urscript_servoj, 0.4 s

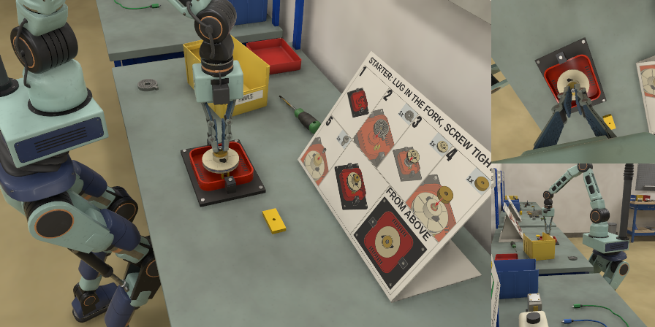R joints 71 19 20 115 -8 47 66, 276 -340 89, 0 1 -100, 92 -39 0, 10. Torso joints 327. Base. Camera -156 -1090 729, 43 65 -63, 83 -55 0
servoj([1.2411, 0.3290, 0.3416, 2.0137, -0.1416, 0.8281, 1.1543])
rq_move(237)
set_torso([0.327])
set_base([0.000, 0.000, 0.0000])

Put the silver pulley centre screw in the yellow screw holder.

servoj([1.4079, 0.3525, 0.5375, 2.0136, -0.2360, 0.8411, 0.2630])
rq_move(242)
set_base([0.000, 0.000, -0.0001])
